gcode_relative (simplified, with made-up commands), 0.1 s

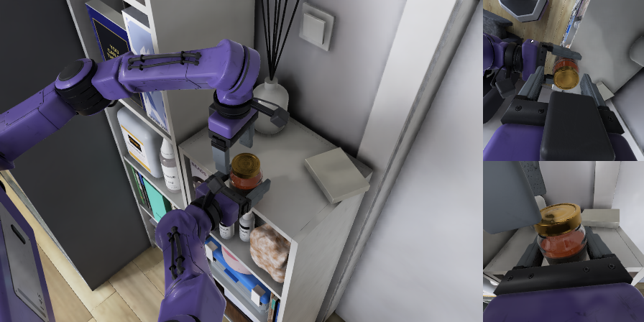R 588 1 71, 92 37 -14, 37 -93 0, 75. L 557 10 157, 0 0 -100, 88 47 0, 73. Camera 311 -474 772, 31 57 -76, 88 -48 0

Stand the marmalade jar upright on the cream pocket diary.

T1 G91 G1 X22.5 Y-5.1 Z1.5 A0.0 B0.0 C-0.2 S65.0
T2 G91 G1 X-11.8 Y15.2 Z10.5
